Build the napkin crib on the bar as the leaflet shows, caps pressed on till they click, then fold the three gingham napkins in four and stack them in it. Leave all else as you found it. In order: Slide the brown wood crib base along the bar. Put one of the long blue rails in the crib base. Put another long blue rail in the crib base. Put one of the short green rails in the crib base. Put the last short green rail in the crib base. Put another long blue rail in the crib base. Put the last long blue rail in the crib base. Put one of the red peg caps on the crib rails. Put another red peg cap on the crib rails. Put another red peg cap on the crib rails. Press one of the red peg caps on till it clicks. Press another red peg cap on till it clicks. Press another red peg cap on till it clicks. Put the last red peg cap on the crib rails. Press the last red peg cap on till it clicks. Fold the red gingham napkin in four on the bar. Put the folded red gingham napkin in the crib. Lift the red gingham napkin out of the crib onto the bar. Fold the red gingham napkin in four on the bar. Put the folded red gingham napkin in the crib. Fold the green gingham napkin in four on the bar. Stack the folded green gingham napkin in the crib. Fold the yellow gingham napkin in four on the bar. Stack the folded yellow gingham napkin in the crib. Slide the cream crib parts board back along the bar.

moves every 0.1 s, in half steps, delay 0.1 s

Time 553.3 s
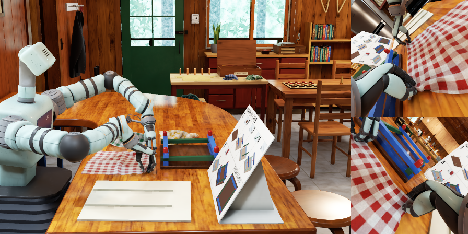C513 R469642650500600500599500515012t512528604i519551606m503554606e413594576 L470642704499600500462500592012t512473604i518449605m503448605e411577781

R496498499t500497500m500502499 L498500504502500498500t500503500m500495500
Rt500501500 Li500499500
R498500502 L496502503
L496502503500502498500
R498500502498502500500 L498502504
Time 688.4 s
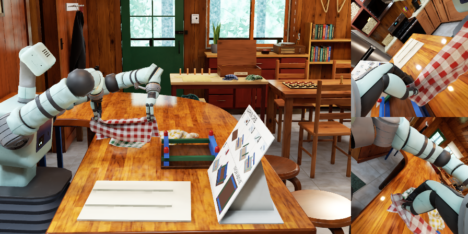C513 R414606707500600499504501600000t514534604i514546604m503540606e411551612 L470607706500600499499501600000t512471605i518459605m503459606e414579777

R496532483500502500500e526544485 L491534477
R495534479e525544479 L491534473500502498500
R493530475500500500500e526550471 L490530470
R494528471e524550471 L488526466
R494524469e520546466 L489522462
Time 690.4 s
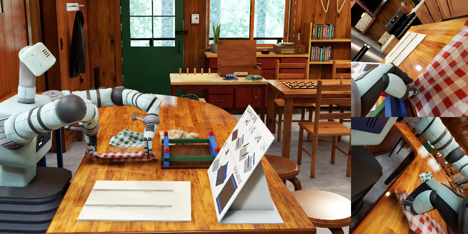C513 R414633675500600500505500600000t514534604i514546604m503540606e409566582 L470634673500600500499500600000t512471605i518459605m503459606e425592758

R492522469 L483518462
R492522469 L485516462
R492520471 L485516462
R491518475 L484514466
R493516479 L483510472
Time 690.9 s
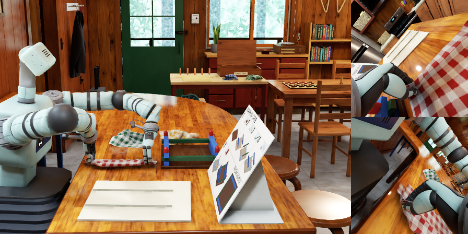C513 R413638665500600500505500600000t514534604i514546604m503540606e405571573 L470639664500600500499500600000t512471605i518459605m503459606e427594750

R492512485 L482508480
R493510493 L484506486
R494508499 L483502492
hold
hold
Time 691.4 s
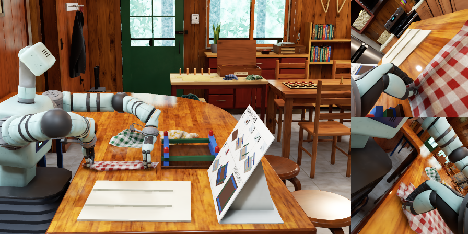C513 R413641661500600500505500600000t514534604i514546604m503540606e402574568 L470641659500600500499500600000t512471605i518459605m503459606e428596746

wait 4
R493504507
L482498496500506500500
hold
R493504505 L480500496500504498500
hold
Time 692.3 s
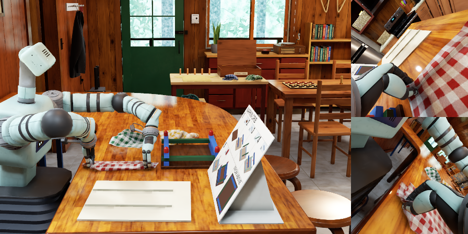C513 R413641661500600500505500600000t514534604i514546604m503540606e402574569 L470641659499600499499501600000t512471605i518459605m503459606e428596745

hold
hold
R494504503t502525488m501490494 L482498496t504470486i497519490m501510494
R494504501t501514494i503494497m500500499 L483498494t503482493i499508496m500501497
R492504499t499495499i503506500m500512499 L481500492t501500498i500489501m500491499
R492502499t499485500i503513501m500521500 L481500490t501510500i500481501m500482500
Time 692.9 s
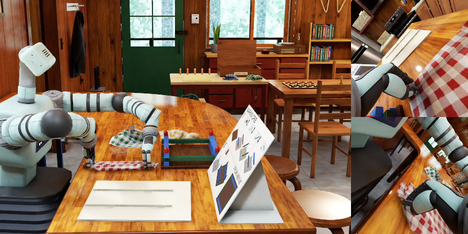C513 R414641661500600500505500600000t514534604i515547604m503540606e402574568 L470641659500600500499500600000t512471605i518459605m504459606e428596745

R492502499t498481501i502514501m500518499 L481498490t501513500i499482500m500483500
R492504499m500512500 L481498490t500512501i499487499m500487500
R492504499t500494500i500504500m500504499 L481498490t500505500i500495499m500495499
R494504497t500499500m500501500 L481498492m500499500
R494504497 L481500492
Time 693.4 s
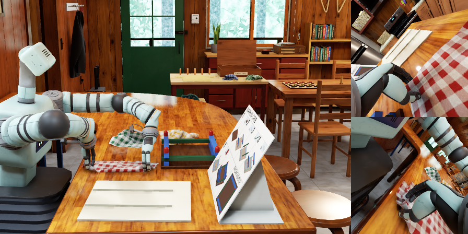C513 R413641659500600500505500600031t512517604i518561605m503561605e400574567 L470641657500600500499500600030t513482604i517439605m503439605e428596744

R492504499 L481500490
R492504499 L481498490
L481498492
R494502501 L481498494
L480498496
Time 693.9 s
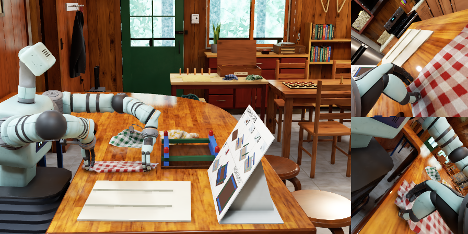C513 R413641657500600500505500600031t513518604i518561605m503561605e399574565 L470642655500600500499500600030t513482604i518439605m503439605e428596742

hold
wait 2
R494498503 L480492496
R494490503 L479486493
R492484501 L479480493
R492480501 L479476491e504502456
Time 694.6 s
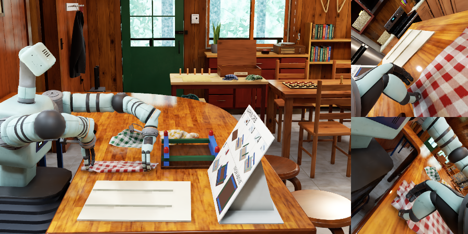C513 R414639657500600500505500600031t513518604i518561605m503561605e398573565 L470640655500600500499500600030t513482604i518439605m503439605e428595742

R494478499 L479474491e504500456
R494478499 L479474493
R496484501 L479482493
R496490503 L481488494
R496496503 L480494496
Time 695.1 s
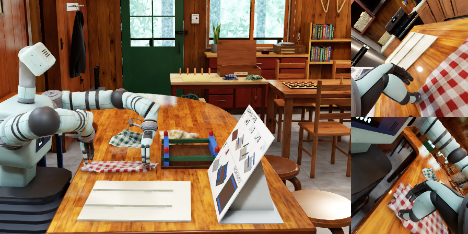C513 R413633655500600500505500600031t513518604i518561605m503561605e394571563 L469634654500600499499501600030t513482604i518439605m503439605e428591741

hold
hold
R496502516496500499500t500497500i500503500m500504500 L481500504498506498500t500503500i500497500m500497500
R497504526494500499500t500495500i500504500m500505500e544500538 L487500510495506495500t500505500i500495500m500495500
R497504536492500499500e550498549 L490502519493504493500
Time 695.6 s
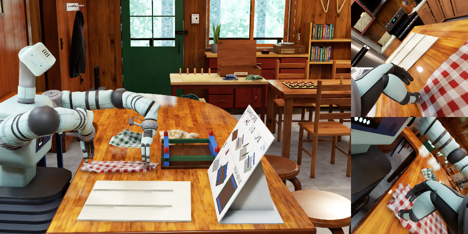C513 R414632656500600499505501600032t513517604i518562605m503561605e395570564 L470633654500600499499501600031t513483604i518439605m503439605e428591741

R500502544488498498500 L491502525491504491500
R500504548488498500500 L493502525489504489500
R498504548490500501500 L495502524489504491500
R498504544490500499500 L495500522489504491500
R499506542490500499500 L495504522489502491500
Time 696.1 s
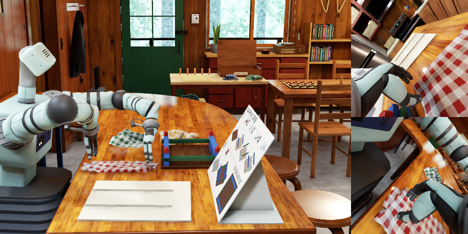C513 R415633666499599489503511599040t512513604i518565605m503566605e405564578 L473634661508599490500511599040t513487604i518434605m503435605e427594751

R497516538492500499500 L495512522491502493500
R496524534494500499500 L496520520493504493500
R495526526496500500500 L494526513
R494526517 L491524507
R495522509 L490518503
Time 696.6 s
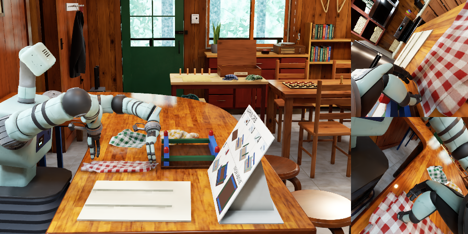C513 R416637675499598482503518598040t512513604i518565605m503566605e412563592 L475638667514597482502518598040t513487604i518434605m503435605e425601758

R493516505 L488510500
hold
R494504503 L486500496500502498500
hold
R494502503
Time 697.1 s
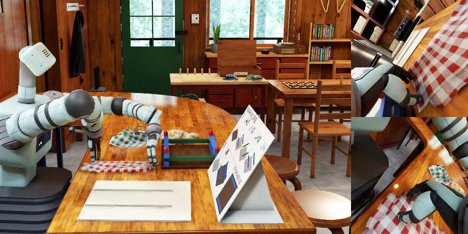C513 R416640676499598482503518598040t512513604i518565605m503566605e414564594 L476641668514597482502518598040t513487604i518434605m503435605e425603759

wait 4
R494502501 L485498494
hold
hold
hold
R494506501
R492512499 L487502494
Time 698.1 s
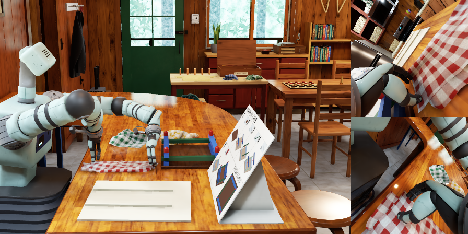C513 R416640676499598483503517598040t512513604i518565605m503566605e414564593 L476641668514597482502518598040t513487604i518434605m503435605e425603759

hold
R494504501
hold
hold
R494504501
R494506501
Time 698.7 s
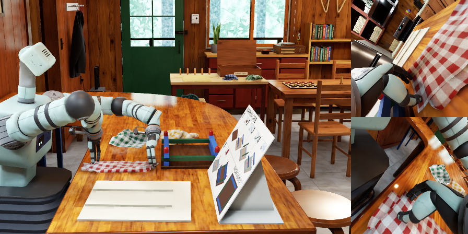C513 R416641676499598483503517598040t512513604i518565605m503566605e414565593 L475641668514597482502518598040t513487604i518434605m503435605e425603759

L488502497
R494504503 L488502498t500500501
R495504505 L488502500
R495504507 L487502504
R495504509 L489502509t501501500
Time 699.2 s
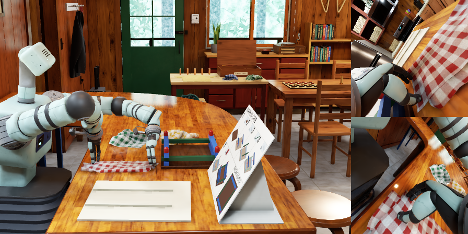C513 R416642676499598483503517598040t512513604i518565605m503565605e415565593 L475641668514597482502518598038t512485605i518434605m503435605e425603759

R494506513 L491502511t501503500
R492506515i500501501 L488504515t501504500
R492506515 L488504517t501505500
R494508517i500503501m501502501 L490504519
R494508519 L489504521t501507501
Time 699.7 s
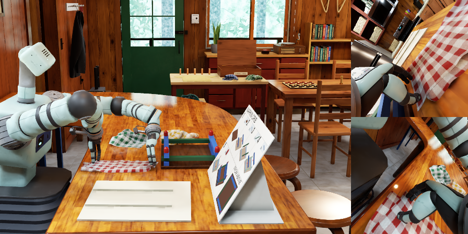C513 R415642679499599483503517598038t512513604i517562605m503564605e416565596 L475642672514597482502518598037t512484604i518434605m503435605e424604762

R496508520i500506501m500503501 L491504523t502507501
R496508520i501506501 L493506523500500500500
R496508520i501507501m500504501 L491506523t502508501
R496508520 L491506525t502508500
R494508519i500508500 L493508525t502508500
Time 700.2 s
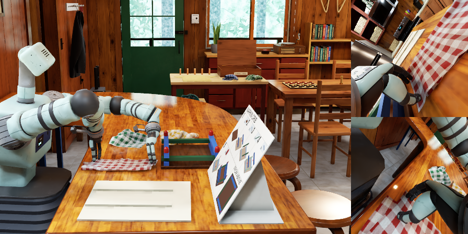C513 R416642683499599483503517599039t512513604i518563606m504565605e417565601 L475642678514597482502518598038t512485605i518434605m503435605e422604767

R494508519 L493508523t502508500
R496508518 L493508521t502509501
R496508516i500506500 L494506519
R494506513 L494506515t503510501
R495506511m499503500 L494508513
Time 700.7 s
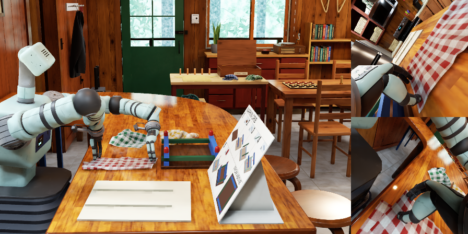C513 R415642687499599483503517599041t512513604i518567605m504566605e418565605 L474641684514597482502518598039t512486605i518434605m503435605e419605771

R495506509 L495508511
L495508507
Ri501503500 L495506505
R496506503i501502501m500500501
Lt502508500
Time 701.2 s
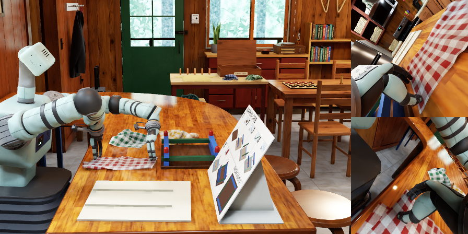C513 R415642688499599483503517598042t512513604i518568605m503568605e418565606 L474641686514597482502518598040t513488605i518434605m503435605e419605773

Ri500501501
Rm500500501
R496504501m500499500 L494504501t502506500
R496498503500500500500i500501500 L494498501502500502500
R496494503504500499500 L494494503503500504500
R493494505506500499500i500499499 L494494503505500505500t501502500
R491496505508500499500i500498499 L490494503507500505500t499496500
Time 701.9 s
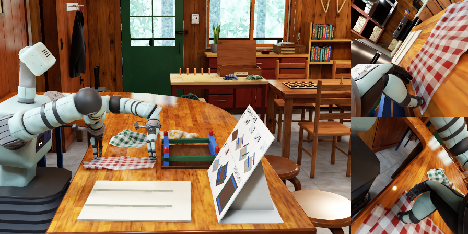C513 R416641689499599484503516599042t513513604i518568606m503566606e418565606 L475641687512598483502516599046t514493605i518434605m503435605e419604773

R491500505510500499500 L486496500509500505500t498494500
R493504505510500499500i500499500 L486498500509500505500
R493506505508500499500 L486500500509502507500
R493506505508500499500 L486502500509502507500
R493506505508500499500 L486502500507502505500t500499500
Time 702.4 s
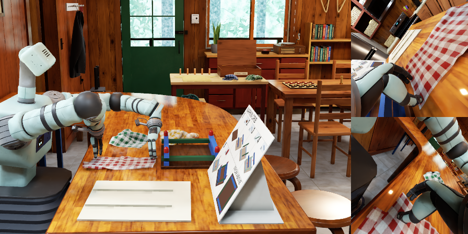C513 R416640691500600493502507600041t513513604i518566605m503566606e418568603 L474641689506599491499509600041t513488605i518434605m503435605e420601771

R493506505508502499500 L484502500507502505500
R491508505508502499500 L484504500507502505500
R491510505506502501500 L484506496506504503500
R492512503 L485506494504504502500
R490510503502504502500 L485504494
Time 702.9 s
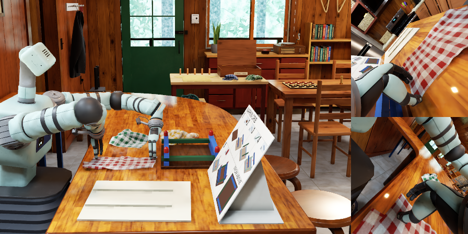C513 R416641692500600501502499600041t513513604i518566605m503566606e419572600 L474642691501600498498502600040t513488605i518434605m503435605e421599770

hold
hold
R490504501 L485500494
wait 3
R490508501 L485502492
R490512501 L483506492
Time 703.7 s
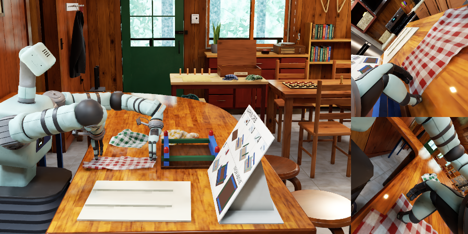C513 R416642692500600502502498600041t513513604i518566605m503566606e420573600 L474643691500600498498502600040t513488605i518434605m503435605e421599770

R490514501 L485508492
L485506494
R490508501 L487506494t501498500
hold
L489504495t502498500
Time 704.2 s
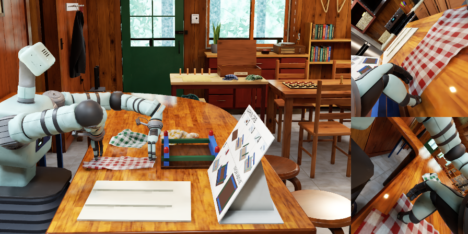C513 R416643692500600502502498600040t512513604i518566605m503566606e420574600 L473643691500600499499501600041t511488605i518434605m503435605e421599770

Li500500501
Rt502501500 Lt503497500m500499500
Rm500500499
Rt502501501
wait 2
Rt501505500i500495500m500496500 Lt500495500i500506500m500505500
hold
Rt501505500i500495500m500496501 Lt499495500i500507500m500505500
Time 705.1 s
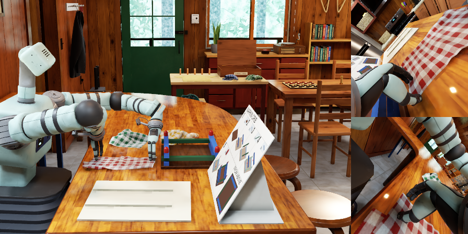C513 R416643692500600501503499600039t512513605i518565605m503565605e420573600 L473643691500600498499502600038t513486605i518435606m503435605e421600770

R492506503t501505500i500495500m500496501 Lt499495500i500507500m500505500
Rt501505500i500495500m500495500 Li500507500m500505500
Rt501505500i500495500m500494500 Lt500495500i500508499m500505500
Rt500506500i500495500m500494500 Lt500495500i500508499m500505500
R490508503t500506500i500495500m500495500 Lt500495500i500507500m500505500
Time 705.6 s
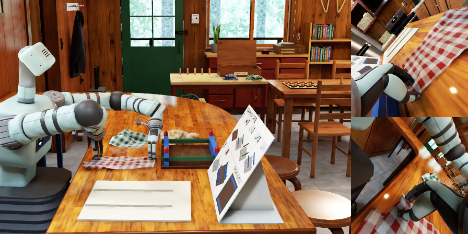C513 R416643692500600501503499600027t512517605i518557605m503558605e420573600 L473643691500600498499502600024t513480605i518444606m503443605e421600770

Rt500506500i500495500m500494500 L488504497t500495500i500505500m500505500
Rt501507500i500495500m500494500 Lt500494500i500505500m500505500
R492508501t501507500i500495500m500494500 Lt500494500i500506500m500505500
Rt501507500i500495500m500494500 Lt500494500i500506500m500505500
Rt500508500i500494500m500494500 Lt500493499i500507499m500505500
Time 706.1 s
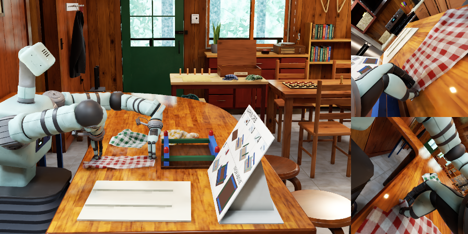C513 R416643692500600501503499600012t512524605i518549605m503549606e420573600 L473643691500600498499502600010t513474605i518453606m503451605e421599770

Rt500508500i500494500m500494500 Lt500493499i500507498m500505500
Rt500508499i500494499m500494499 Lt500493499i500506498m500505500
R492508503t500509499i500494498m500494499 Lt500493500m500506500
Rt501510498m500497499 Lt500498500i499501500m500506500
R492506501t502520492i499489495m501494496 Lt501491497i498505498m500503498
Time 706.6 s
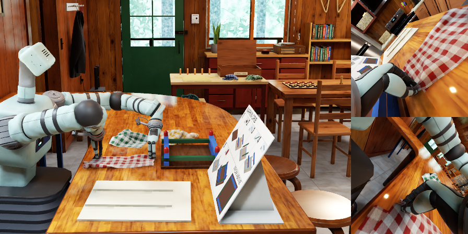C513 R416643692500600502503498600000t512530606i518543606m503542606e420573600 L473642691500600498499502600000t512470606i519458606m503457606e421599770

Rt504531486i497482492m501490494 Lt502479492i497514494m501506496
Rt504534483i496480490m501488493 Lt504469485i497520490m501509494
R490508501i496482491 Lt504467484i496521489
R490508501i497483491 L489504495i495519490
hold
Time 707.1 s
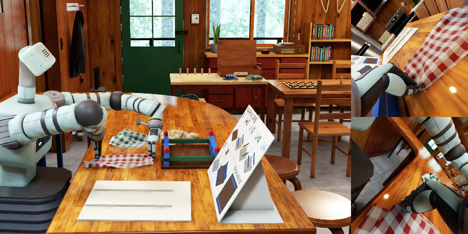C513 R416643692500600502502498600000t510531606i518539604m505542606e420574600 L473643691500600498499502600000t513468605i519459605m505460605e421599770

Li496520489
hold
R492508501
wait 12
R492496499 L489494493502502500500
R492482499498502500500 L489480491
R490466497498500500500 L487462488502504498500
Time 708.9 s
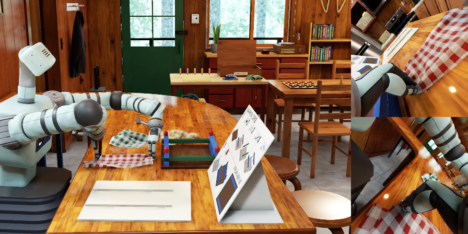C513 R416641692500600502503498600000t510531606i517538604m505542606e420573600 L473642691499600499498501600000t512467605i519458605m505460605e421599769

R489454495498500500500 L484450484
R487452488 L481448477502504498500
R490454485 L479450471
R493456479e490502470 L480454469
R493456477 L482456467
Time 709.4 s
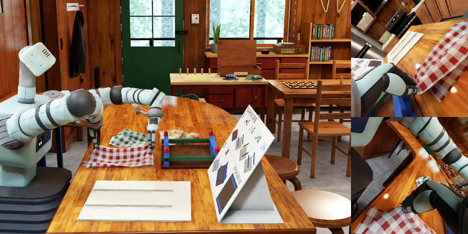C513 R415629688500600501502499600000t510531606i517538604m505542606e415564596 L473629687500600500499500600000t512467605i519459605m505459605e422592767

R493456477 L482456467
R493458475 L482456467
R493456477 L480456467
R493456477 L480458467
R493456477 L480458469502506498500
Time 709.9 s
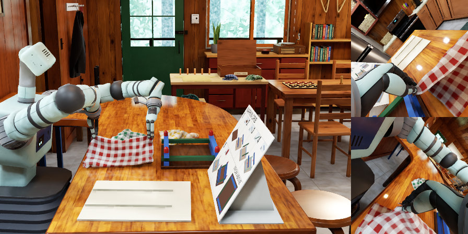C513 R415616681500600501502499600000t510531606i517539604m505542606e408559587 L473616680500600500499500600000t512467605i519459605m505459605e424585760

R493456477 L478456469
R493456477 L478456467
R493456477 L478458467
R495456475 L478460467
R495456475 L476460465502506498500
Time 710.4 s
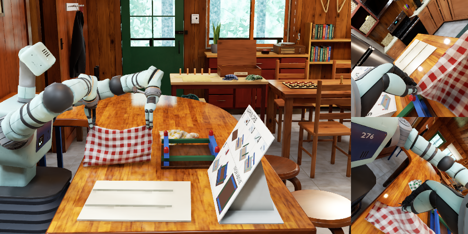C513 R414603674500600501502499600000t510531606i517539604m505542606e401556579 L472603673500600501499499600000t512467605i519459605m505459605e424578752

R495456475e495508489 L474460466
R493454477e497506494 L472460464502508498500
R493454477 L470460464
R493456475 L468460464502508496500e505504414
R495456475 L464462463503510494500e505510412
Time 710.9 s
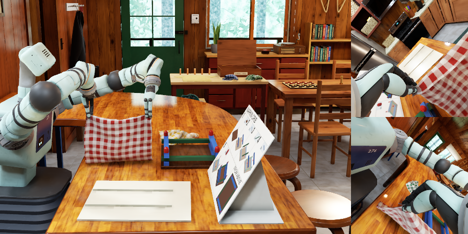C513 R414591666500600501502499600000t510531606i517539604m505542606e393554573 L472591665500600501499499600000t512467605i519459605m505459605e424570742

R495456475 L463464461503512494500e502506404
R494462469 L462468453503512494500e495500395
R493472463 L458478446503512494500e489500392
R495482463 L454486446503514492500e487504396
R494490467 L452496450
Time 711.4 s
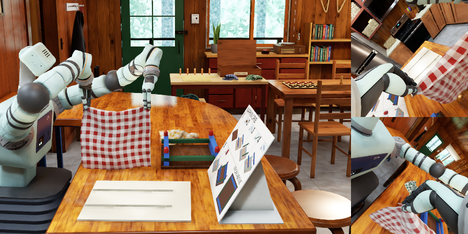C513 R414582657500600501503499600000t510531606i517539604m505542606e386554567 L471581655500600501500499600000t512467605i519459605m505459605e423568728

R495496475e521526497 L453502460
R496498485e532530502 L453500472503514492500
Re535522508 L452500482
hold
R493498505498500498500
